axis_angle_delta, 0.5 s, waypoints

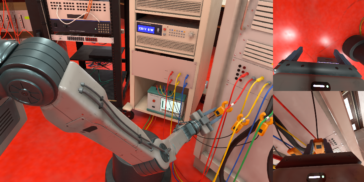R 553 -798 616, 51 -83 21, 66 54 53, 33. L 724 239 648, 0 0 -100, 0 -100 0, 110. Camera -288 -449 1258, 85 4 -53, 5 -100 1

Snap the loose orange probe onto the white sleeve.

right position: -0.6 -0.7 1.2; rotation: -0.95 -0.24 0.19 0.1; gripper: 2.3
left position: 0.0 0.0 0.0; rotation: -0.43 -0.90 0.03 0.1
